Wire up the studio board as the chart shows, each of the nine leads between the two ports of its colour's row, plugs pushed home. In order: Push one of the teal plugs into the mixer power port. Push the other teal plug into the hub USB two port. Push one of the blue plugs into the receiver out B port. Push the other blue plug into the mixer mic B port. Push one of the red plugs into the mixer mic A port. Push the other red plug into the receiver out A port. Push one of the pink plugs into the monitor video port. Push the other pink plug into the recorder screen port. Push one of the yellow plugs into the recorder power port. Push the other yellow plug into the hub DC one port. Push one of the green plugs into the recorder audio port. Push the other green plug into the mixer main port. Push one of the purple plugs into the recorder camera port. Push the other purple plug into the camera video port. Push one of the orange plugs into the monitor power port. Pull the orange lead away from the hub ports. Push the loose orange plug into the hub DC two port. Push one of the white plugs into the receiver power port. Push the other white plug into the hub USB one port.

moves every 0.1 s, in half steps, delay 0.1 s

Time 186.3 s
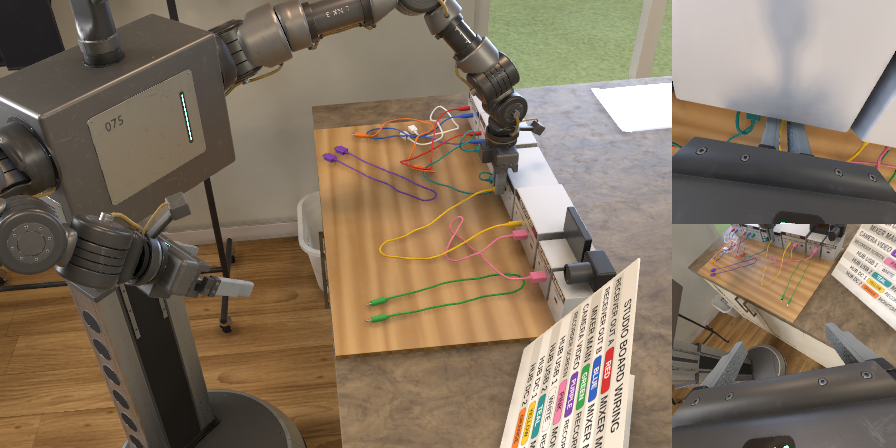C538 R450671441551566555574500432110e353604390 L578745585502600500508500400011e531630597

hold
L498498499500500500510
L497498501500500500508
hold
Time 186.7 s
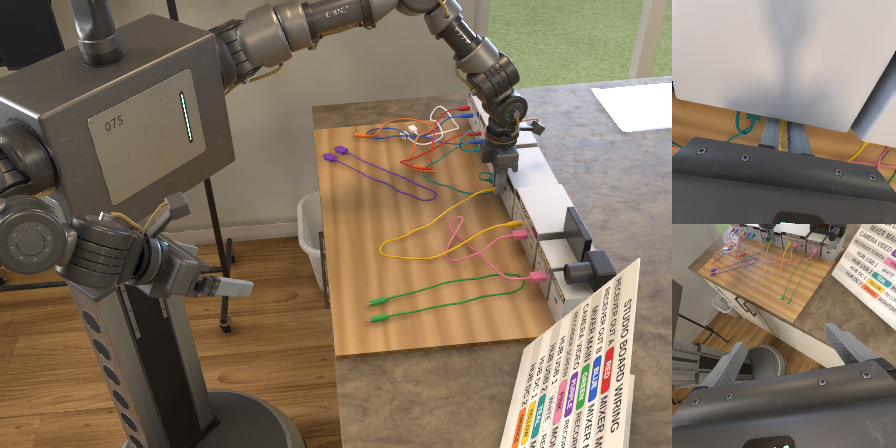C538 R449671442551566555574500432110e353604390 L578745585502600500508500400021e531630597

L498498499
hold
L498492499
L493480502
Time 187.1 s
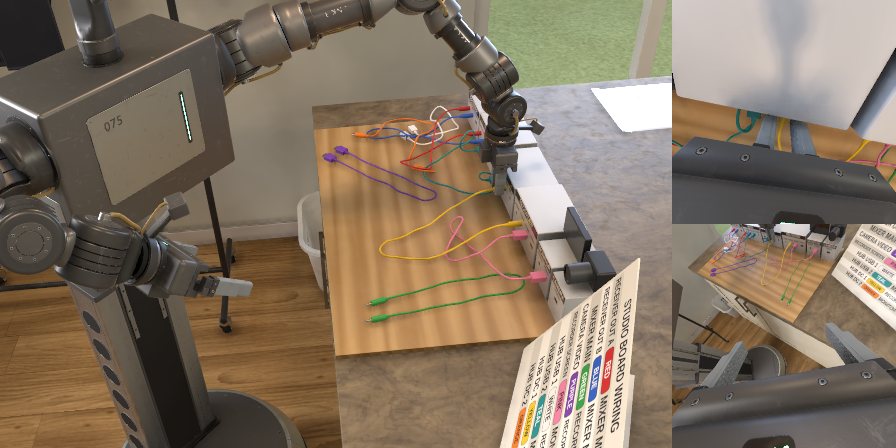C538 R449671442551566555574500432110e353604390 L578744585502600500508500400019e531629597

L483456500
L470434496500500500508
L446412485
L419398476
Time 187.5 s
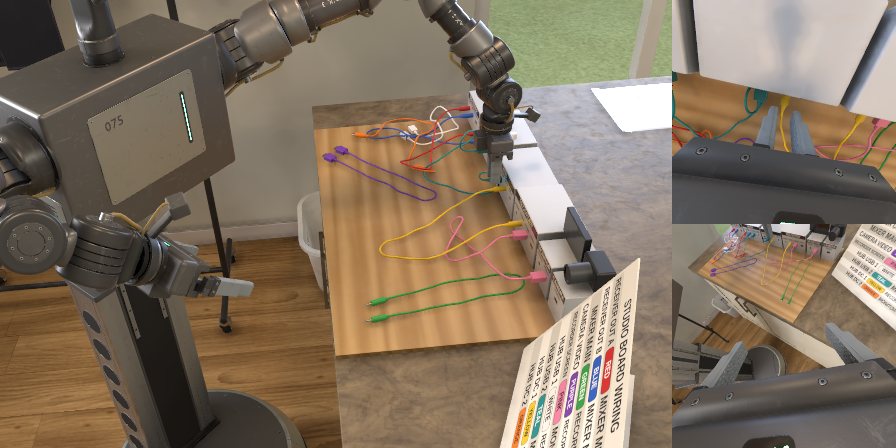C538 R450671442551566555574500432110e353604390 L572732584503600500508500400027e527618603

L396398465
L381404458502504501500
L382426456503520499500
L392448458501536498500
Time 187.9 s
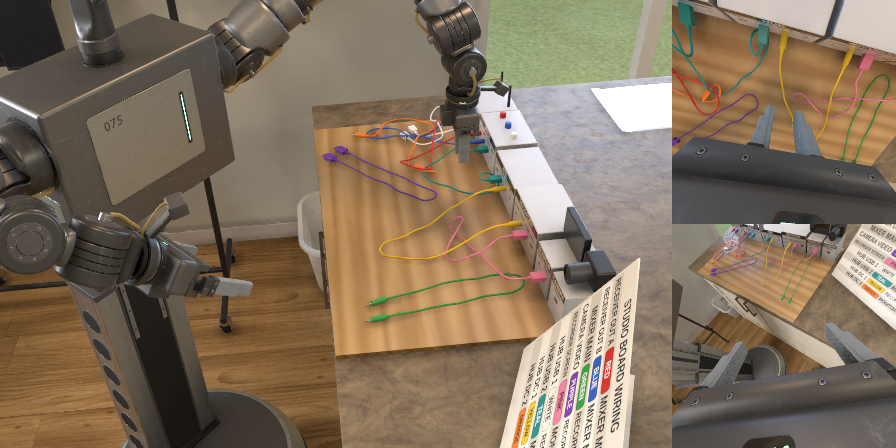C538 R449671442551566555574500432110e353604390 L549713576504600500502500400027e515601610

L416472466499550496500
L442488477498560493500
L468498489498552493500
L489500496499534497500
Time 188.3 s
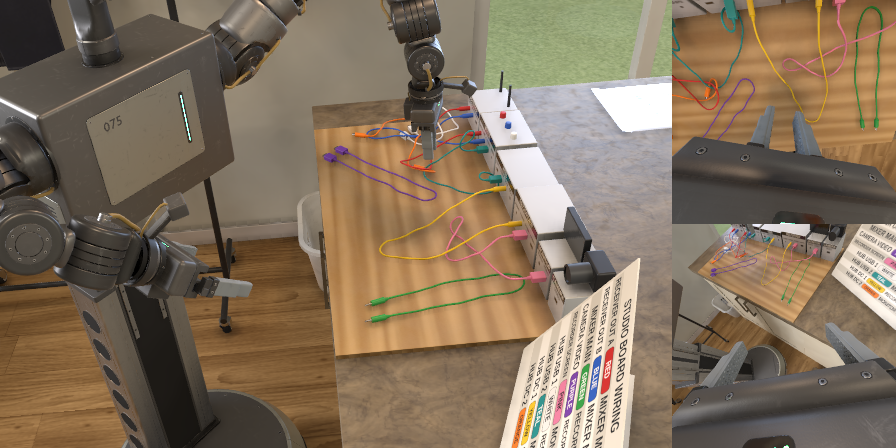C538 R449671441551566555574500432110e353604390 L536709570509600497466500406027e511597613

L498500499500516500500
L501500498500506500500
hold
L498500499
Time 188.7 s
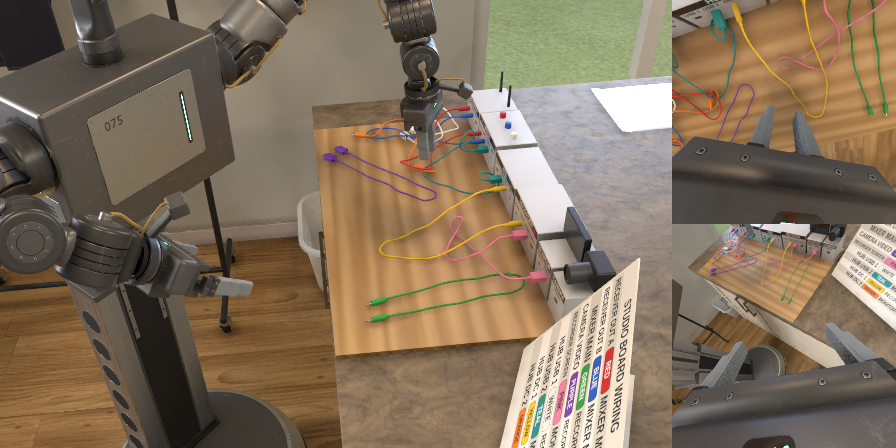C538 R449671441551566555574500432110e353604390 L536709570509600497459500409027e511597614

hold
hold
L501500503
L502500505498500499500
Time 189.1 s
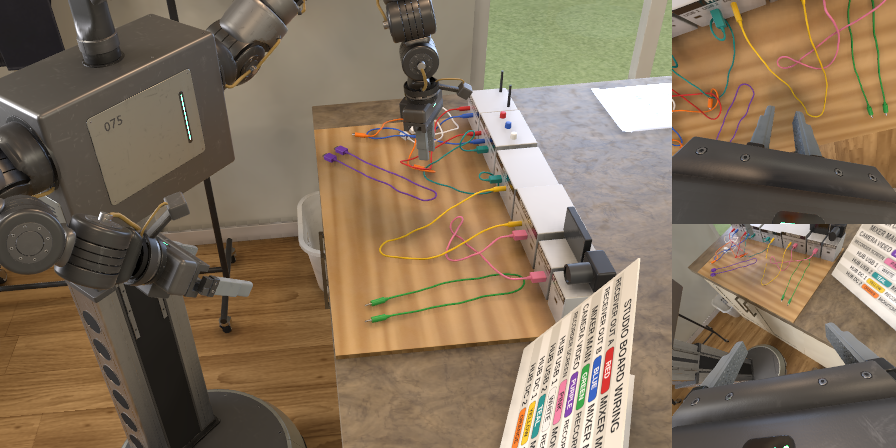C538 R449671442551566555574500432110e353604390 L536709570509600496459500409027e511597614

L501500509496500501500
L502500513496498501500
L502500518494498500500
L502502520491500501500
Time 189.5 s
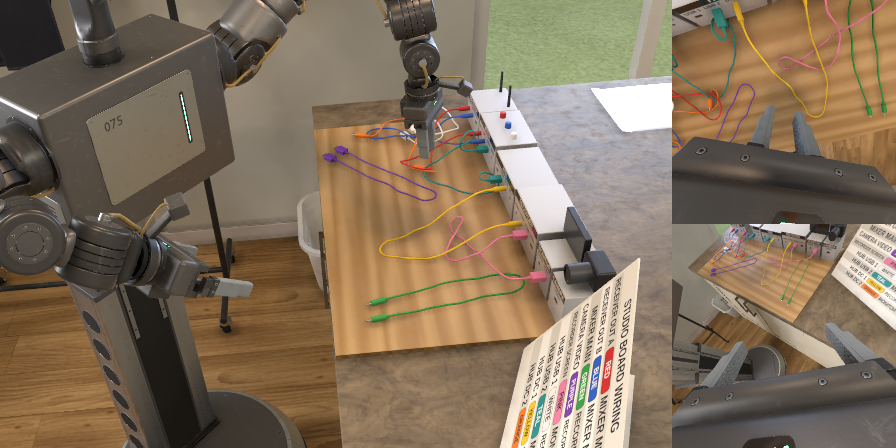C538 R449671441551566555574500432110e353604390 L536709573509599493460497409027e509599619

L499504521491500501500
L497508520489500502500
L494512517487502502500e480538557
L493518514486504504500e482552562
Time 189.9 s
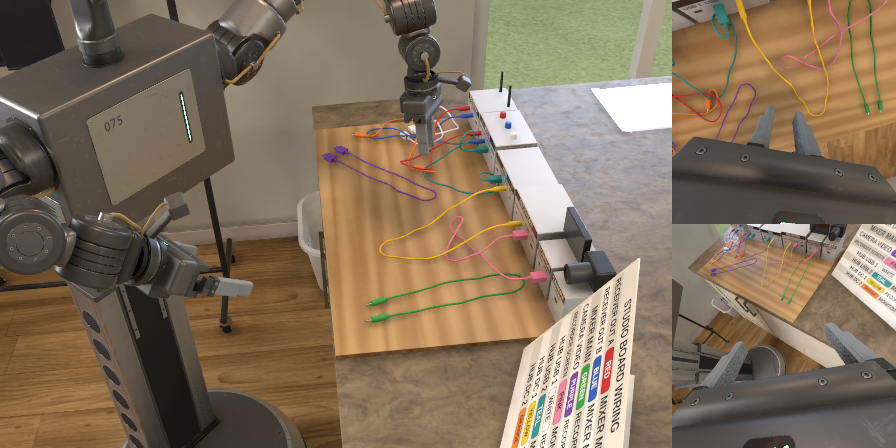C538 R449671441551566555574500432110e353604390 L536711577507599485459489409027e505604630

L488522509483504505500e484558558
L487528502482506504500e483562555
L484532490480510503500e487572548
L479536480479516505500e490580545
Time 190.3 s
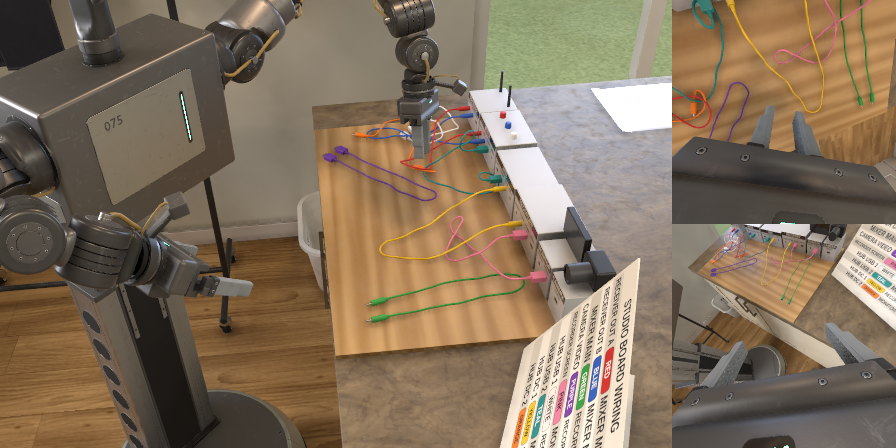C538 R449671442551566555574500432110e353605390 L533716577503596472455476414027e501617641

L476536466479520505500e498586535
L472540452477522505500e504592525
L471540439475526504500e509598516
L468536427474532501500e516596503
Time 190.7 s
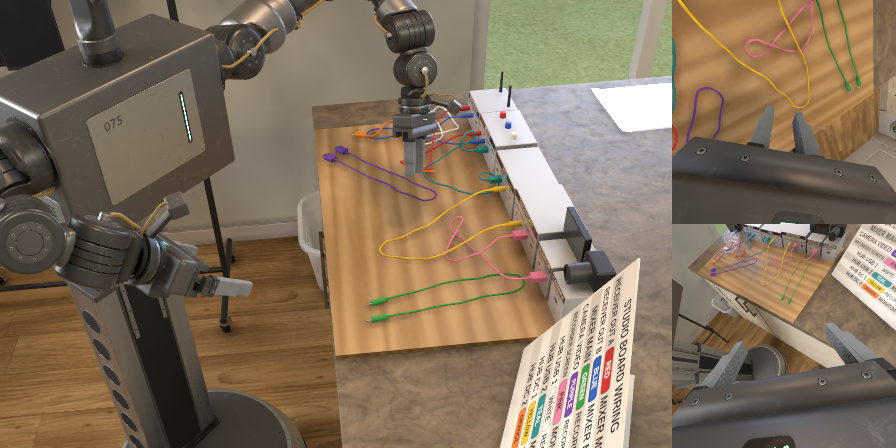C538 R449671442551566555574500432110e353605390 L528724568494590457444461427027e502636647

L466530416475536500500e526590488
L463524406475540500500e533588473
L460520397475544498500e542584460
L460510392475548493500e544572448
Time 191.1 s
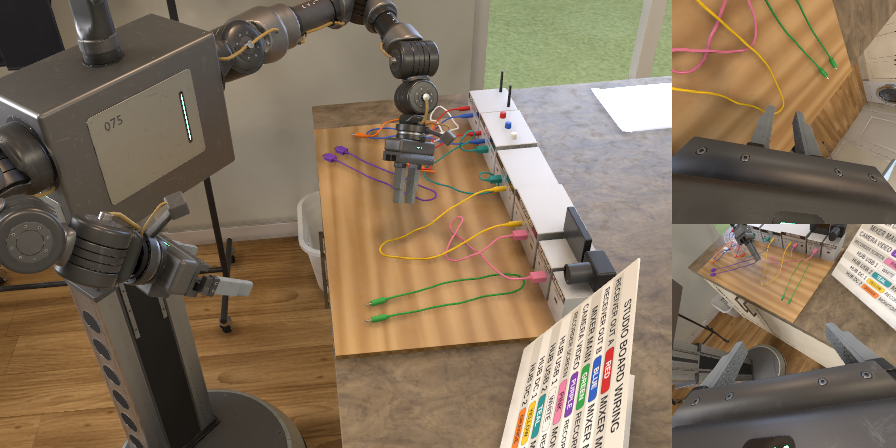C538 R449671442551566555574500432110e353604390 L520730550481581445427451453027e508654642

L457502387476552489500e551562433
L454496390477554488500e555546422
L456488395480554484500e555530416
L459484405483554483500e552518412
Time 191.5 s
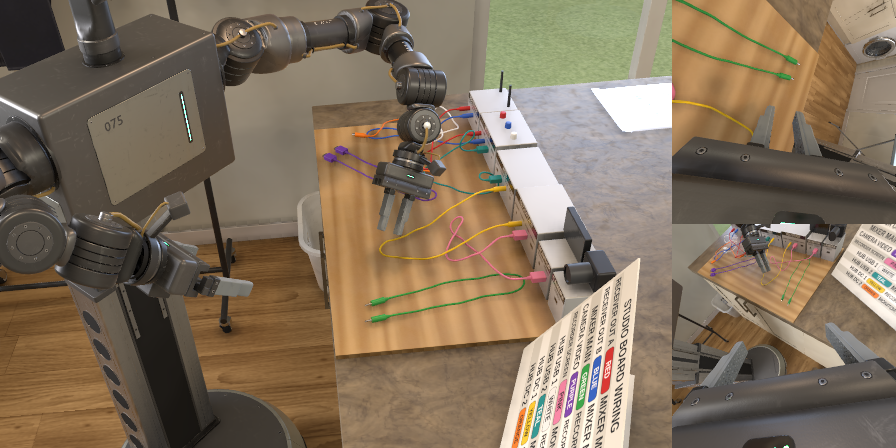C538 R449671442551566555574500432110e353604390 L512729527466574442412454492027e519664626

L459480411483556481500e553502404
L462478421486554478500e549484405
L467478431488554474500e545472401
L473480444492552474500e537464407
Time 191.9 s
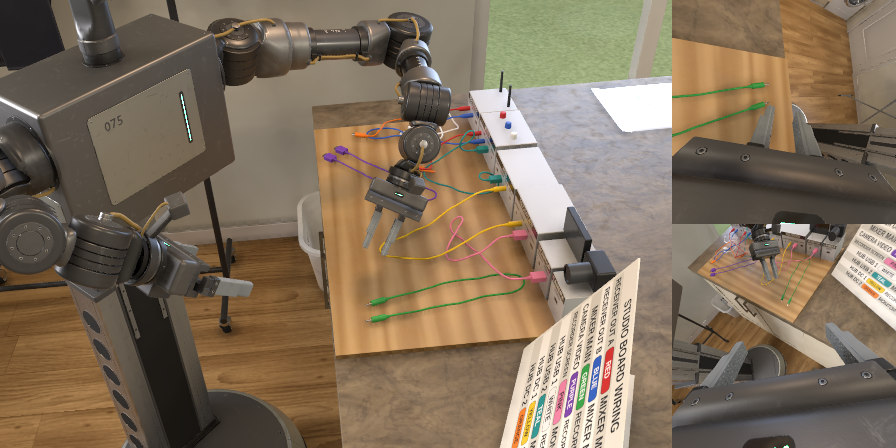C538 R449671442551566555574500432110e353604390 L504725511456575451411469532027e529663606

L479482459495550473500e531454413
L487486470497550471500e525446418
L497490484500550470500e515444427
L508492494502548469500e514440435
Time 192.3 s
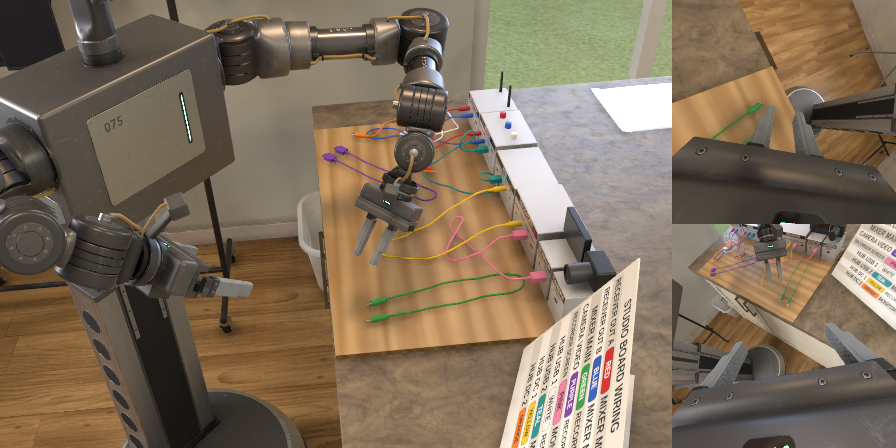C538 R449671441551566555574500432110e353605390 L501722504456583465424487563027e535652589

Re501498498 L516494503502544469500e507436443
L523494512506540470500e502440452
L526494516507538473500e500444458
L529496521509534475500e496450463
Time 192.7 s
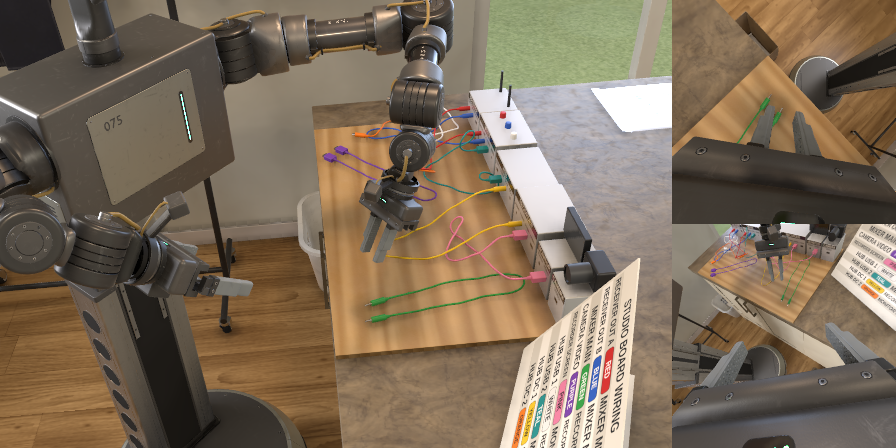C538 R449671441551566555574500432110e353605390 L505721506467592480445498583027e535640579

L529492519507528479500e495454473
L529492519507524481500e493460476
L524494517507520486500e495470479
L518494515507516487500e495476483
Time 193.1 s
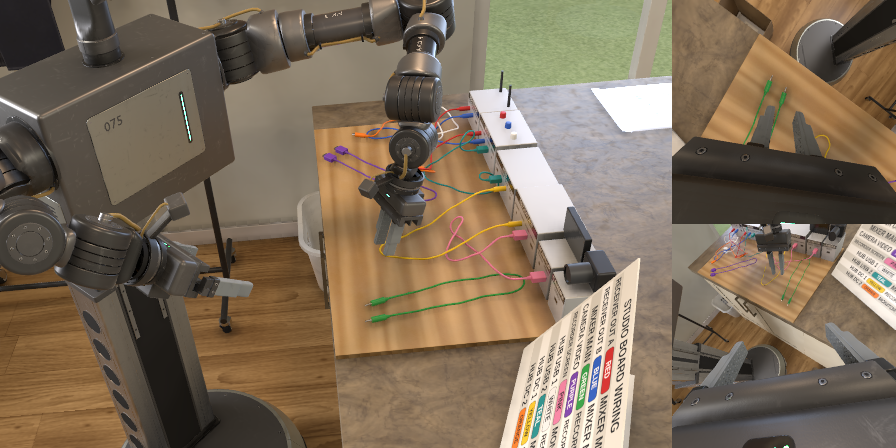C538 R449671441551566555574500432110e353605390 L511720509476597490461500592027e534632574

L512496508503510492500e496482492
L507498505501504496500e496490492
Le499496497
hold
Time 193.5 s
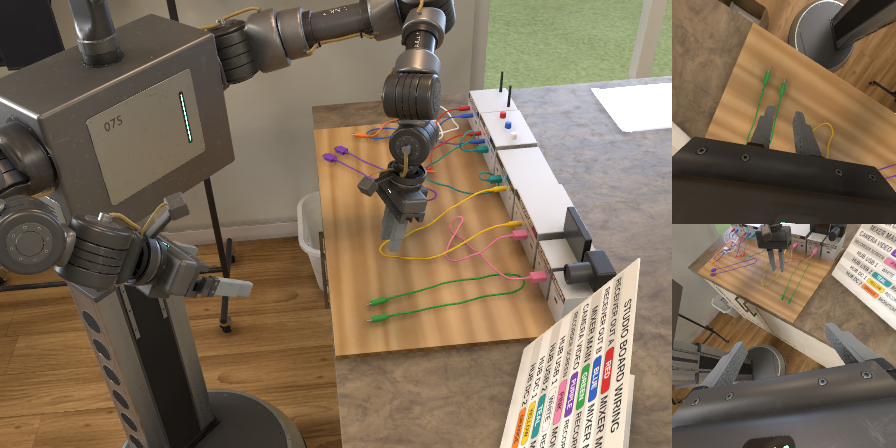C538 R449671441551566555574500432110e353605390 L513719511479598492465500594027e534629573

hold
L500498500
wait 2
L501514498
L499530497500502500500
L499556496499502502500
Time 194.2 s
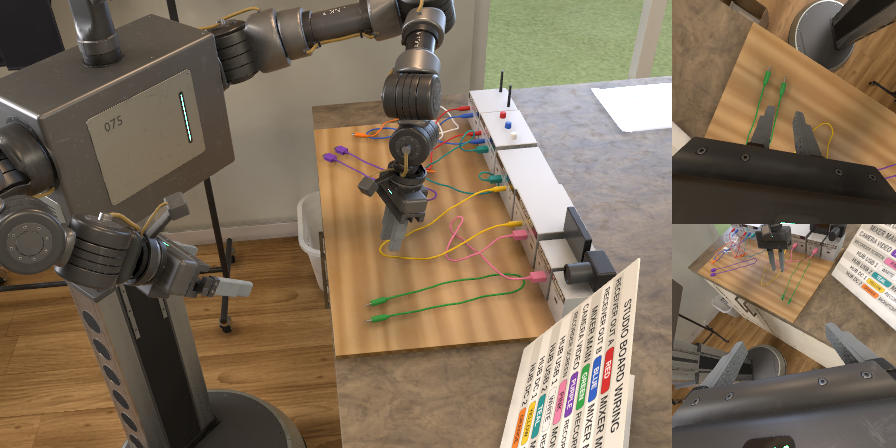C538 R449671442551566555574500432110e353605390 L513721510479598492465500594027e534631572

L500574494
L499572496499500502500
L499554497
L500530500
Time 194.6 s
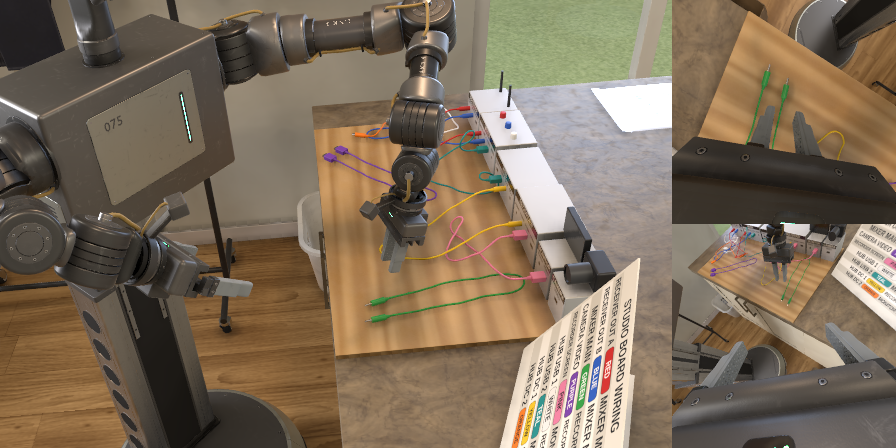C538 R449671441551566555574500432110e353605390 L513734509478597492466500594027e535640570

L497514501
hold
hold
L500500500
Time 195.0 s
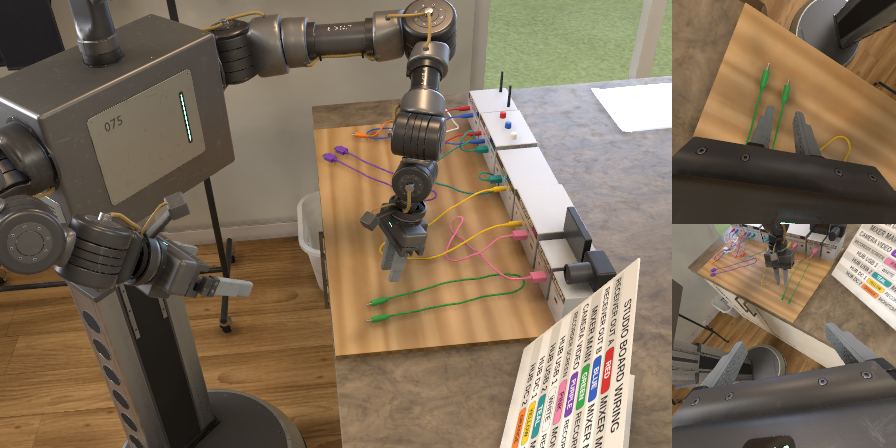C538 R449671441551566555574500432110e353605390 L513737509478597492466500594027e535642569

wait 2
L489506496
L477514494
L473528493
L477538492
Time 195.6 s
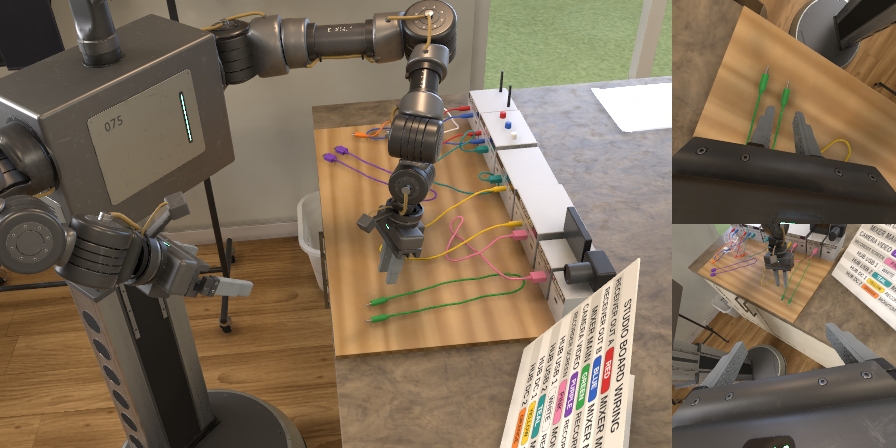C538 R449671442551566555574500432110e353605390 L510739509478597492466500594027e535644567

L485548495
L492554497
L497550501
L500540500
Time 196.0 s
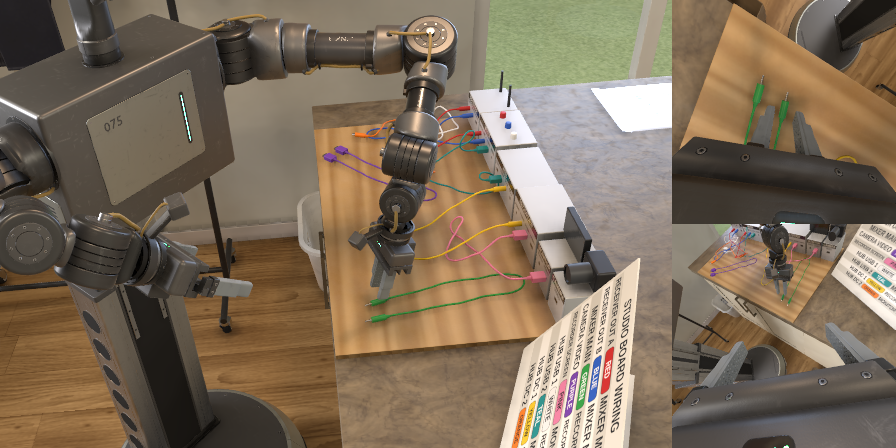C538 R449671441551566555574500432110e353605390 L507750508478597492466500594027e535651564

L500526500
L500514500500500500494
hold
hold
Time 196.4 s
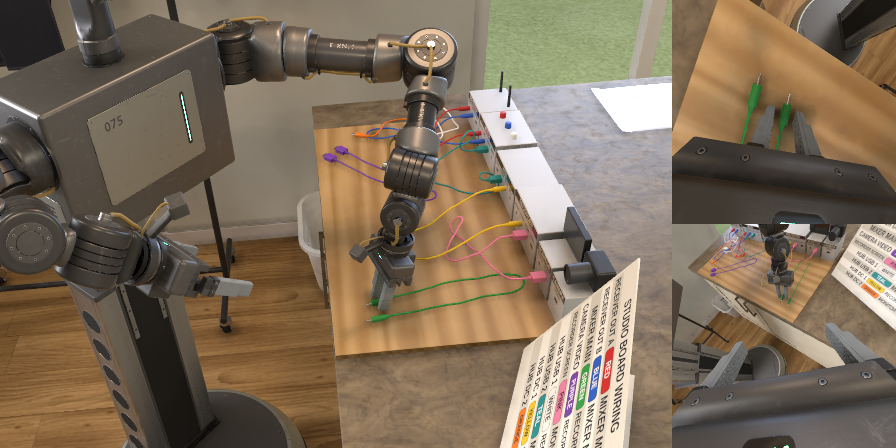C538 R449671441551566555574500432110e353605390 L507754508478597492466500594027e535654564

hold
L498500499500500500494
hold
L500500500500500500495
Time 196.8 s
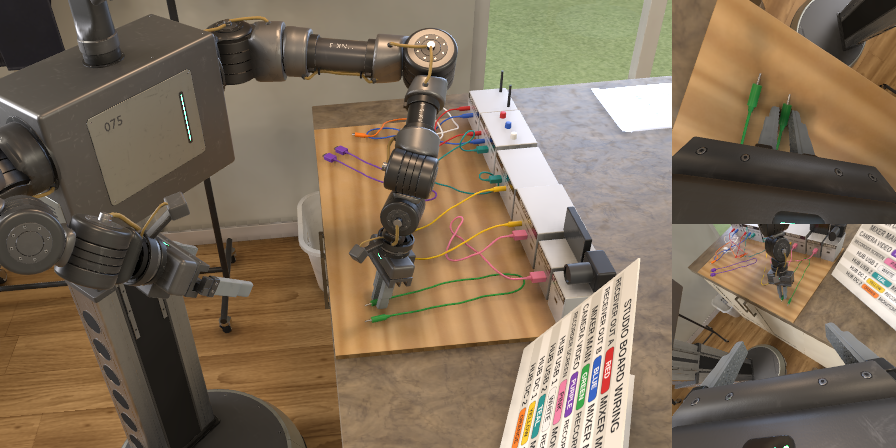C538 R449671441551566555574500432110e353605390 L507754507478597492466500594015e535654563

hold
L499500502500500500497
hold
L500500500500500500497
L500500500500500500497
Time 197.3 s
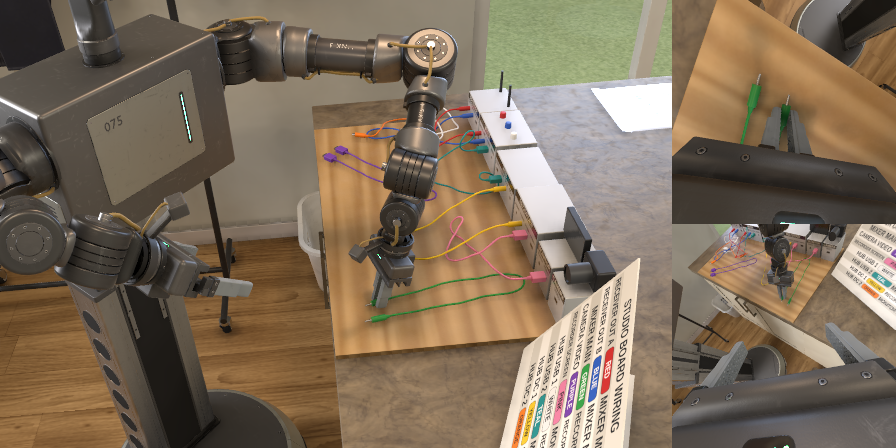C538 R449671441551566555574500432110e353605390 L507754508478597492466500594011e535654564

L500498500500500500497
L500488500500500500497
L502474501500500500497
L507448505500492500497e502460518
L515428512500480500497e506450538
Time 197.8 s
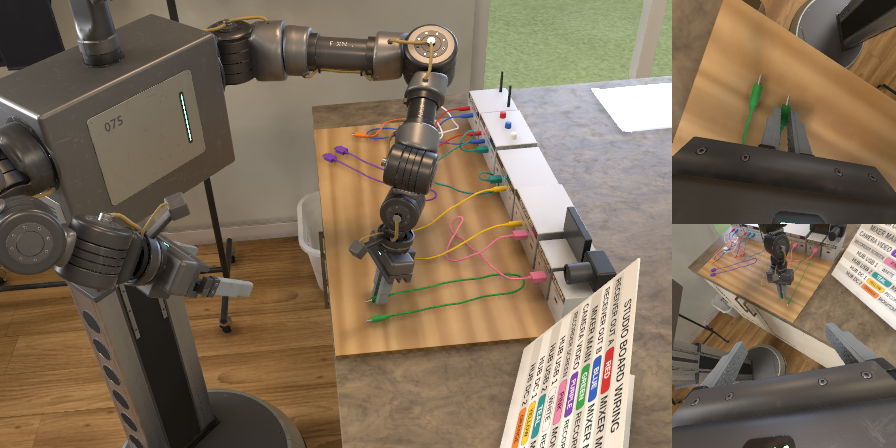C538 R449671441551566555574500432110e353605390 L507749508478597492464500593011e535650565

L529418527500460500497e505448570
L545426541499438502497e500460596
L563448556499416502497e495476615
L575470565499402502504e488492617
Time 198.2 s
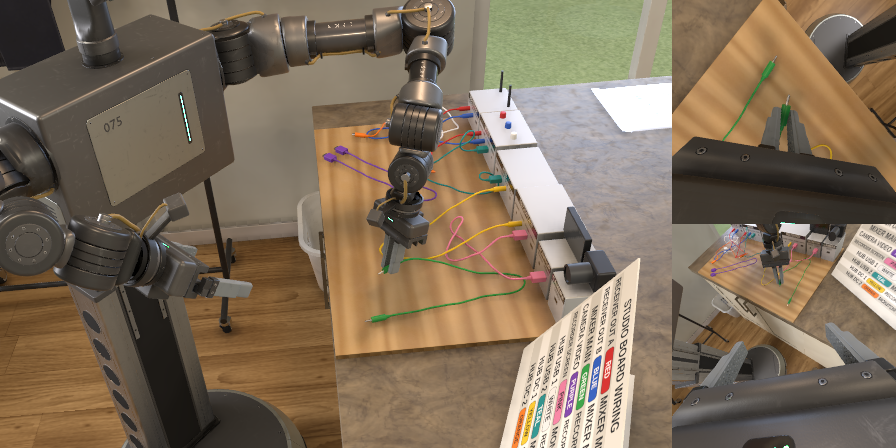C538 R449671441551566555574500432110e353605390 L516735515483597483429500571011e535642583

L582486569500394500500
L582498569500392500500
L580502568501392498500
L582500569501390498500
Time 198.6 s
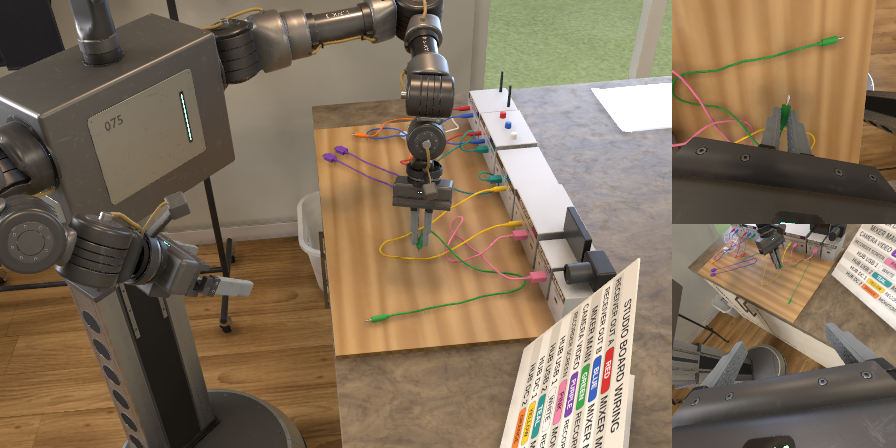C538 R449671442551566555574500432110e353605390 L533733530499597475400499502011e531644604

L582500569501390498500e481502553
L582500569501392498500e485496537
Re500502500 L581500571501394498500
L581500571501390498500
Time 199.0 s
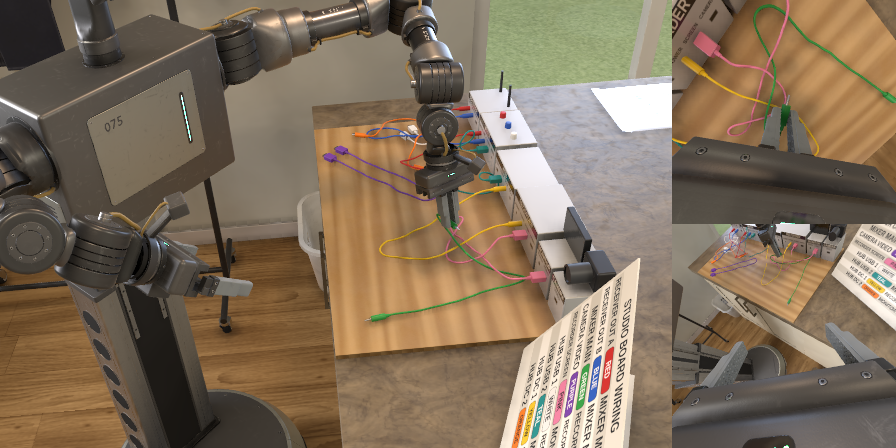C538 R449671442551566555574500432110e353605390 L550733544517597482427500431011e528644613

L580498568501392498500
L574502566501400498500
L565506555501416498500
L552512540501438498500
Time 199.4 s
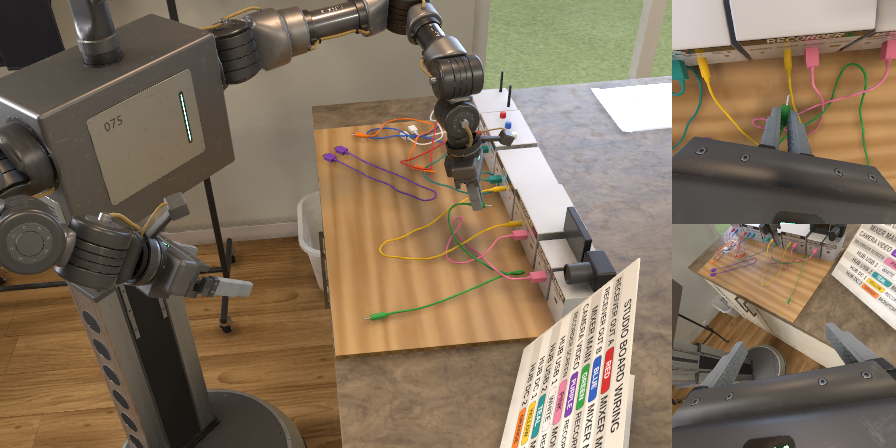C538 R449671442551566555574500432110e353605390 L565733558525597497489500401011e528644613

L541524523500464500500
L532536511500482500500
L526542505
L521540501
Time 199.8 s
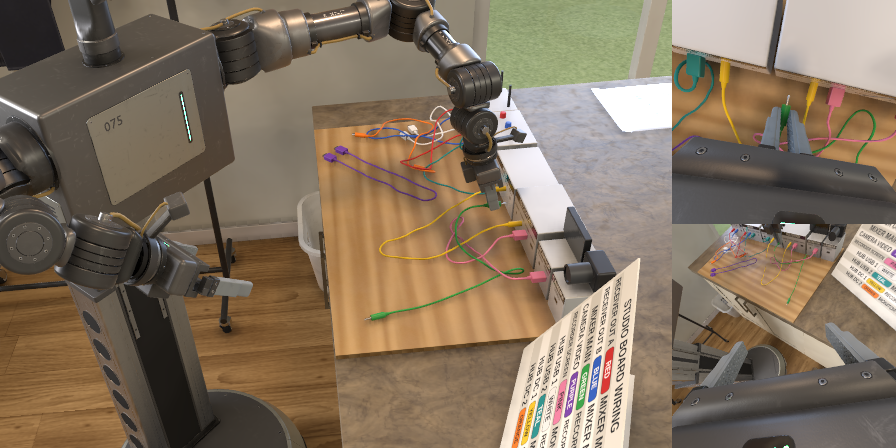C538 R449671441551566555574500432110e353605390 L572740561525597502508500400011e530647609

L516530502
L510518501
hold
L500502500
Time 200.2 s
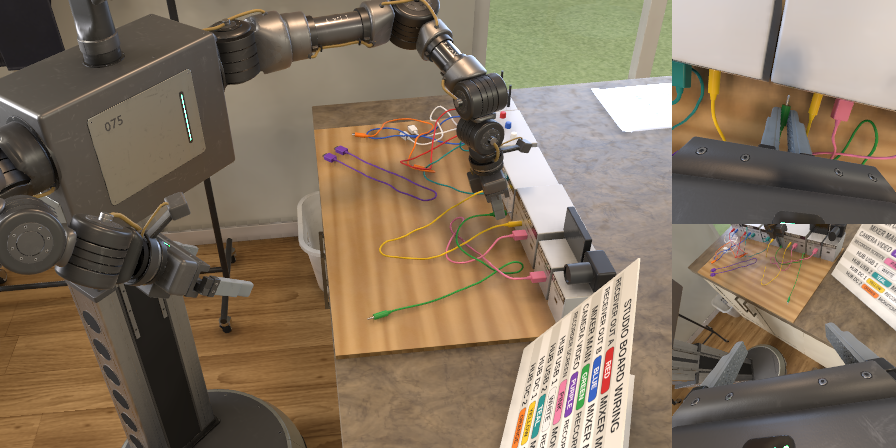C538 R449671442551566555574500432110e353605390 L575744561526597502507500400011e530649607

hold
hold
hold
L500500500500500500490
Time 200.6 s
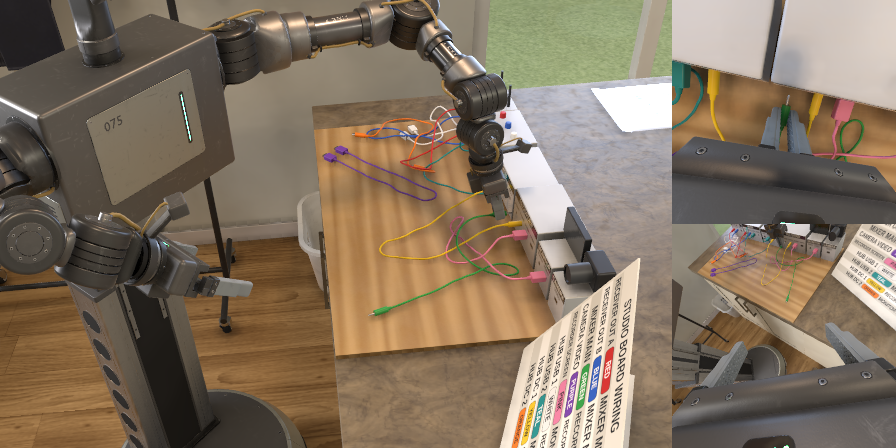C538 R449671441551566555574500432110e353605390 L575745561526597502507500400011e530649607

L504500501
L506498500
L508498501
L511500500
L513500500
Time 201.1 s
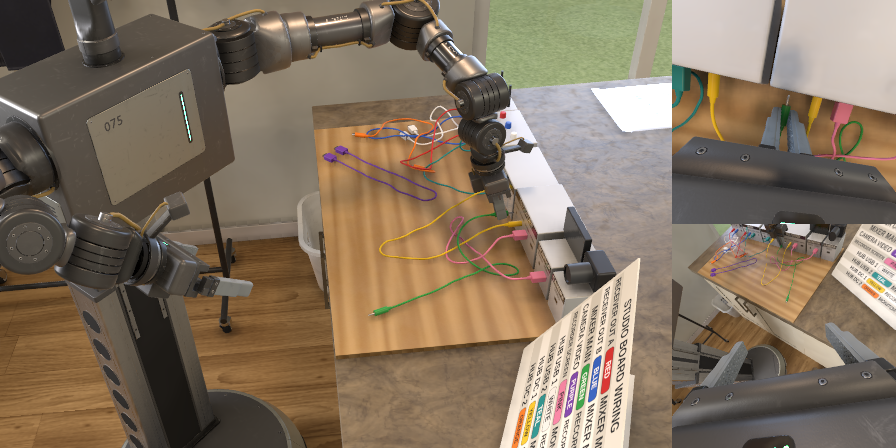C538 R449671441551566555574500432110e353605390 L576744562526597502507500400011e530649607

L512500502
L510500501
L513498500
L513498500
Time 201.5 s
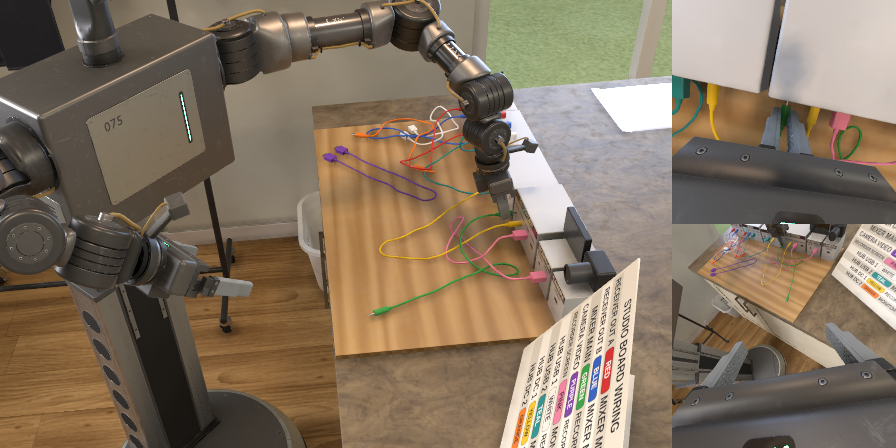C538 R449671442551566555574500432110e353605390 L578745562525597502507500400011e531650606

L516498502
L515498501
L516498502
L521498501
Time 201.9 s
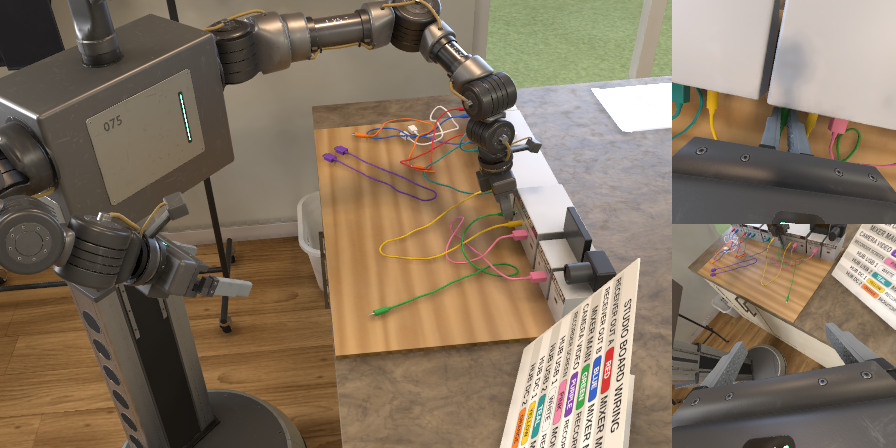C538 R449671441551566555574500432110e353605390 L579745562524597502507500400011e531650605

L525498502
L525500502
L525500502
L502502501501500498500
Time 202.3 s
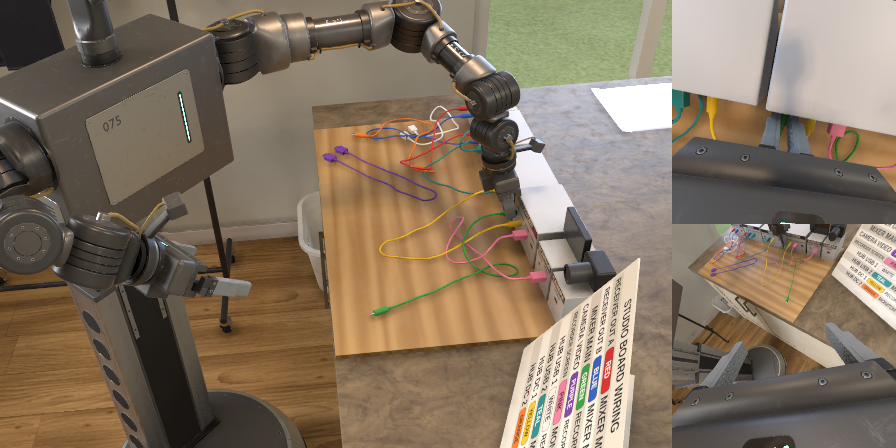C538 R449670441551566555574500432110e353605390 L581745562523597501507500400011e531650604

L504500499
hold
L504500499499500497500
hold
